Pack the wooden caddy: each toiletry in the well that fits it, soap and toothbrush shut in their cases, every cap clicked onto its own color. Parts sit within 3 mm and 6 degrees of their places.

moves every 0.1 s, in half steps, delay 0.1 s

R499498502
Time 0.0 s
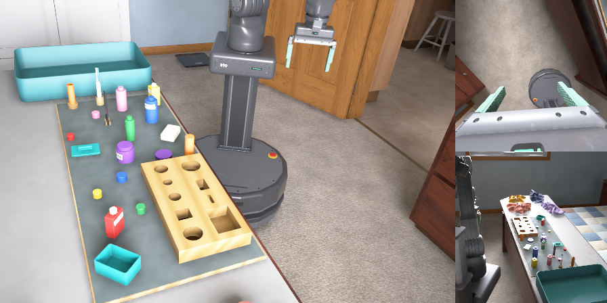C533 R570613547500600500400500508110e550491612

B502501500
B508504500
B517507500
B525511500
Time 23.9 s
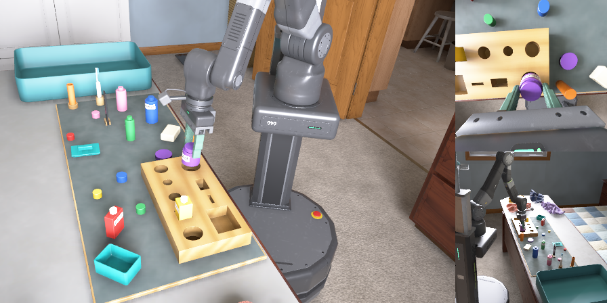C533 R488648473492600496457500590048e524504489

hold
R502498501
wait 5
R500504500499500502500
R500508500
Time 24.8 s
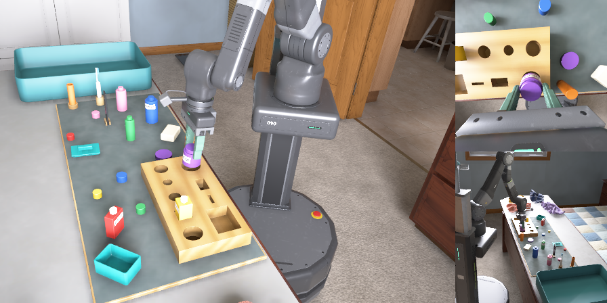C533 R488648473492600496457500590048e523504489

R500510500
R502508501
R503504502
R505500503
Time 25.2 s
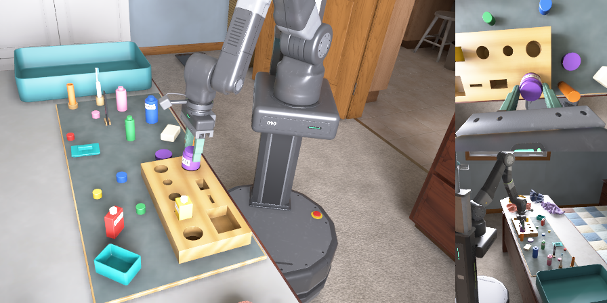C533 R488651473492600496457500590048e522506487

R502500504502500497500
R499502502505500493500
R498504499505500489500
R498506499505500489500
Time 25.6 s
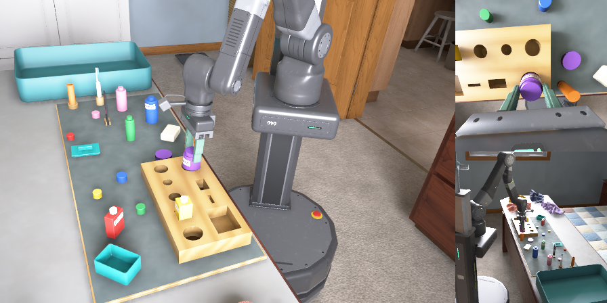C533 R488651473495600498457500590048e521507487

R498518499
R500530500
R502528501
R503520502
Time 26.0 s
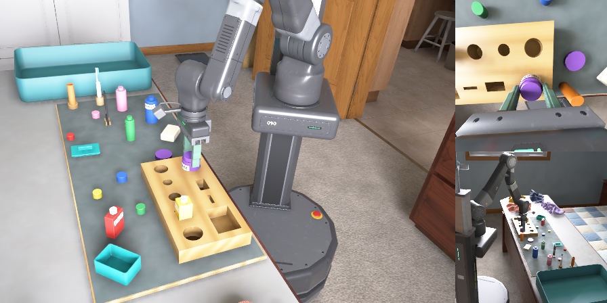C533 R487656473499600500457500590048e518510484

R502510501
R502502501
hold
R502500501500500500500
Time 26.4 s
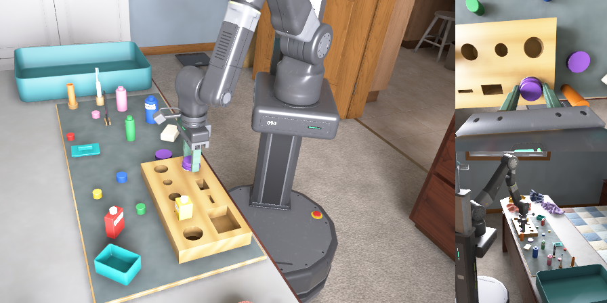C533 R487658473499600500457500590048e517512483

hold
hold
R502500501500500500514
hold
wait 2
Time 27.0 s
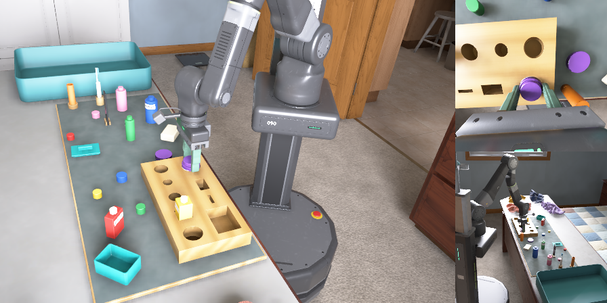C533 R487658473499600499457500590048e517512483

hold
hold
R502496501
R502478501
R498456506
